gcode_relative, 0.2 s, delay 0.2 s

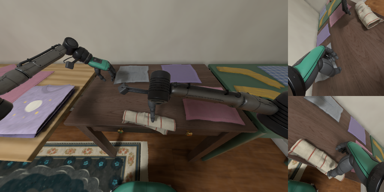R 444 -39 840, -11 0 -99, 99 -11 -11, 86, tips 15 -4 125, 22 97 125, 4 98 125, -12 98 122, -27 96 107. L 644 229 866, 15 -1 -99, -14 99 -3, 29, tips 15 -25 124, 21 -69 126, 4 -69 125, -13 -69 122, -28 -72 109. Base. Head 3 32. Camera 182 -19 1197, 70 6 -71, 5 -100 -3

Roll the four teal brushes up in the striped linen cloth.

T1 G91 G1 X-3.0 Y-0.8 Z-9.9 A0.1 B-2.0 C-0.7 S85.8
T2 G91 G1 X0.0 Y0.0 Z0.0 A0.0 B0.0 C0.0 S29.5
